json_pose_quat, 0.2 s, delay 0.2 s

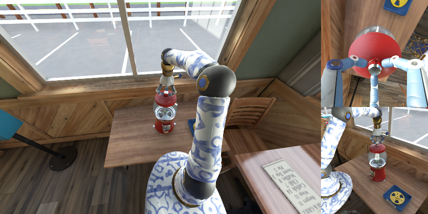R 557 37 399, 1 1 -100, -97 22 0, 36, tips 0 -26 133, 22 13 132, -23 13 132. Base. Head -7 49. Camera 18 142 884, 66 -8 -75, -12 -99 0
{"arm": {"position": [0.557, 0.037, 0.399], "rotation": [0.005, -0.623, 0.782, 0.001], "gripper": 0.036, "thumb": [0.000, -0.026, 0.133], "index": [0.022, 0.013, 0.132], "middle": [-0.023, 0.013, 0.132]}, "base": [0.000, 0.000, 0.000], "head": [-0.122, 0.849]}

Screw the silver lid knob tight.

{"arm": {"position": [0.557, 0.037, 0.398], "rotation": [0.003, -0.620, 0.784, 0.002], "gripper": 0.034, "thumb": [0.000, -0.023, 0.133], "index": [0.020, 0.012, 0.132], "middle": [-0.021, 0.012, 0.133]}}
